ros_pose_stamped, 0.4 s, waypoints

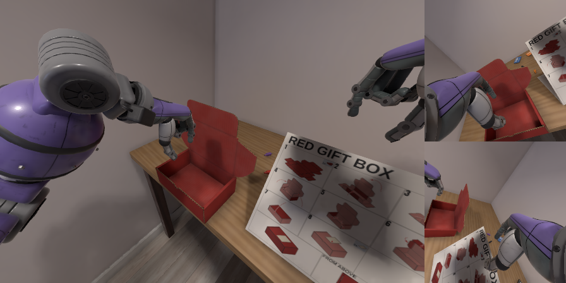R 432 -221 361, 9 2 -100, 96 26 9, 34, tips 16 13 125, 15 80 125, 6 43 74, -10 40 66. L 475 108 256, 13 -6 -99, -90 42 -14, 30, tips 15 -16 125, 15 -78 126, 6 -43 74, -10 -40 66. Base. Head 6 34. Camera 186 9 471, 82 8 -56, 10 -100 0
right_pose: {position: {x: 0.4317, y: -0.2210, z: 0.3615}, orientation: {x: 0.608, y: 0.793, z: 0.035, w: 0.028}}
right_gripper: {position: 0.0337}
right_thumb: {thumb_x: 0.0156, thumb_y: 0.0129, thumb_z: 0.1249}
right_index: {index_x: 0.0154, index_y: 0.0799, index_z: 0.1251}
right_middle: {middle_x: 0.0064, middle_y: 0.0435, middle_z: 0.0742}
right_ring: {ring_x: -0.0099, ring_y: 0.0399, ring_z: 0.0659}
left_pose: {position: {x: 0.4747, y: 0.1085, z: 0.2557}, orientation: {x: -0.535, y: 0.842, z: -0.059, w: 0.040}}
left_gripper: {position: 0.0296}
left_thumb: {thumb_x: 0.0154, thumb_y: -0.0158, thumb_z: 0.1245}
left_index: {index_x: 0.0151, index_y: -0.0777, index_z: 0.1255}
left_middle: {middle_x: 0.0060, middle_y: -0.0432, middle_z: 0.0740}
left_ring: {ring_x: -0.0100, ring_y: -0.0398, ring_z: 0.0659}
base: {forward: 0.0000, left: 0.0000, turn_left: 0.000}
head: {pan: 0.099, tilt: 0.600}

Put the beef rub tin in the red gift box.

right_pose: {position: {x: 0.4320, y: -0.2212, z: 0.3613}, orientation: {x: 0.608, y: 0.793, z: 0.036, w: 0.028}}
right_gripper: {position: 0.0339}
right_thumb: {thumb_x: 0.0154, thumb_y: 0.0130, thumb_z: 0.1248}
right_index: {index_x: 0.0154, index_y: 0.0802, index_z: 0.1253}
right_middle: {middle_x: 0.0064, middle_y: 0.0435, middle_z: 0.0743}
right_ring: {ring_x: -0.0099, ring_y: 0.0400, ring_z: 0.0655}
left_pose: {position: {x: 0.4749, y: 0.1083, z: 0.2556}, orientation: {x: -0.535, y: 0.842, z: -0.058, w: 0.040}}
left_gripper: {position: 0.0299}
left_thumb: {thumb_x: 0.0152, thumb_y: -0.0153, thumb_z: 0.1244}
left_index: {index_x: 0.0149, index_y: -0.0778, index_z: 0.1253}
left_ring: {ring_x: -0.0100, ring_y: -0.0402, ring_z: 0.0654}
base: {forward: 0.0211, left: -0.0532, turn_left: 0.065}
